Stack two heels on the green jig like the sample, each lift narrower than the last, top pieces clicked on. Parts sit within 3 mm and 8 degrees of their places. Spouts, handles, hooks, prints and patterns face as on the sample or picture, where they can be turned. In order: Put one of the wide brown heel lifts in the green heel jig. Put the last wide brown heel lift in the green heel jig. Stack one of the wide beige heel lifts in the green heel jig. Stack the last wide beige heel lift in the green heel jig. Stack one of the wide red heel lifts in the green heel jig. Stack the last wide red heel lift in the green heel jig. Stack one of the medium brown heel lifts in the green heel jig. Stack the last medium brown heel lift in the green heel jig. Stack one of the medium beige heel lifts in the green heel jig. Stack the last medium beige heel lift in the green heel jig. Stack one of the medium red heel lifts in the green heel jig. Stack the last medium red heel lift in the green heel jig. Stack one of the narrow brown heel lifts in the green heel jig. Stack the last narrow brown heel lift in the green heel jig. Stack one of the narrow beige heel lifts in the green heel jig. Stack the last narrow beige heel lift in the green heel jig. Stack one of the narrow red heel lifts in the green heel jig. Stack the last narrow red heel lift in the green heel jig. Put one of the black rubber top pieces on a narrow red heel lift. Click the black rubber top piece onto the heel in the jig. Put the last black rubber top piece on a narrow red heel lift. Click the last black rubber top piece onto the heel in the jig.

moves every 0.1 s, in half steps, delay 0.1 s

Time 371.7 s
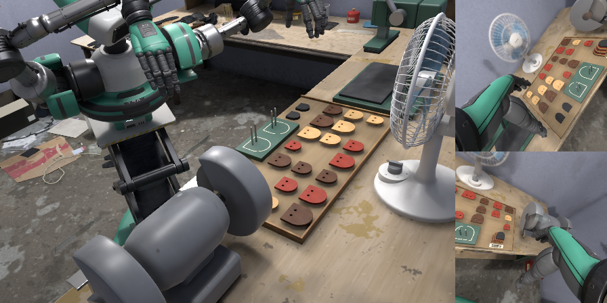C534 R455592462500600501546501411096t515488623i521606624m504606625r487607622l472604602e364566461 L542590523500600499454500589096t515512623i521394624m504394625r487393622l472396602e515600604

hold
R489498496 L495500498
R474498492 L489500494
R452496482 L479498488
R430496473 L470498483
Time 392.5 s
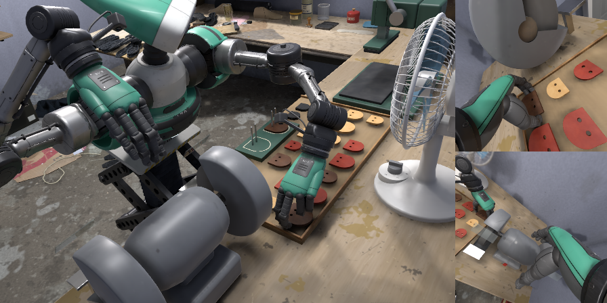C534 R452587390500600501579501439096t515488623i521606624m504606625r487607622l472604602e374598402 L521652407499600498562502578055t515488624i524419626m506418625r490460563l479461557e529608508

L499466503l501499498
L497446512r500500497l501499498e503468512
L495434527r500500497l500500498
L488438552
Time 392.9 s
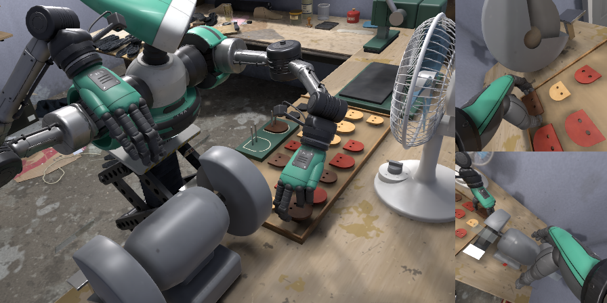C534 R452587390500600501579501439096t515488623i521606624m504606625r487607622l472604602e373598402 L521644409499600498562502578054t515488624i524419625m506418625r490460560l479460554e530602510

L486450575r500499497l500500498
L484464591
L481476599e540476596
L479486602r499499499l500499499
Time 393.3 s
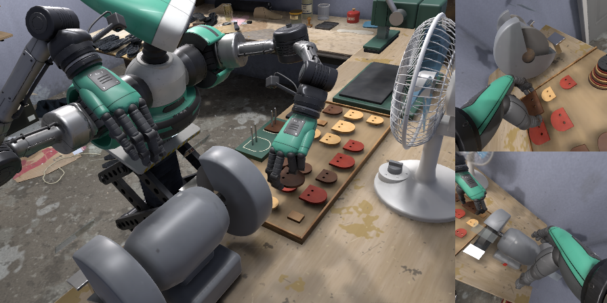C534 R452587390500600501579501439096t515488623i521606624m504606625r487607622l472604602e373598402 L518635422499600498562502578054t515488624i524419625m506418625r490459557l479460552e537598523

L478490605
L478492605
L479496604503500501500r500498499l500499499
L479500604e506500594
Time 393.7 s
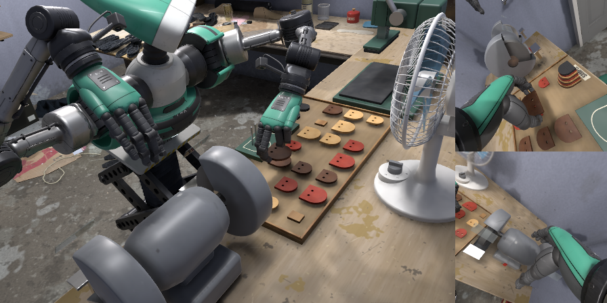C534 R452587390500600501579501439096t515488623i521606624m504606625r487607622l472604602e373598402 L514633443499600498562503578054t515488624i524419625m506418625r490459557l478459551e543596544

L479500602e499500599
L480500595
L482502585
L486504566
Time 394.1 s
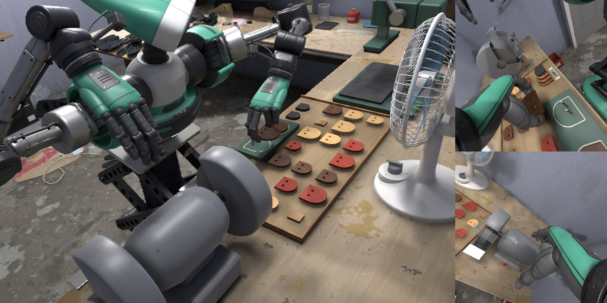C534 R452587390500600501579501439096t515488623i521606624m504606625r487607622l472604602e373598402 L509633464499600498562502579054t515488624i524419625m506418625r490457556l478458551e543597564

L491502544
L496500520
L498500505500498500500
hold
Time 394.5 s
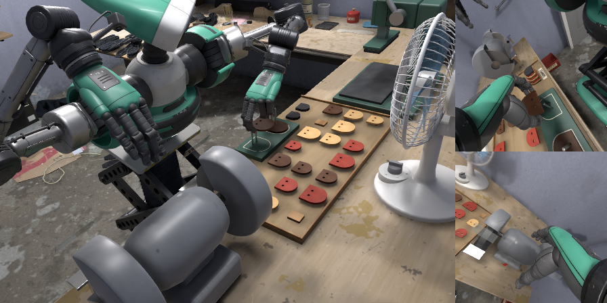C534 R452587390500600501579501439096t515488623i521606624m504606625r487607622l472604602e373598402 L507633475498600498562502579054t515488624i524419625m506418625r490457556l478458551e542599574

hold
L487500510502502499500
L474502521
L479504516500502500500
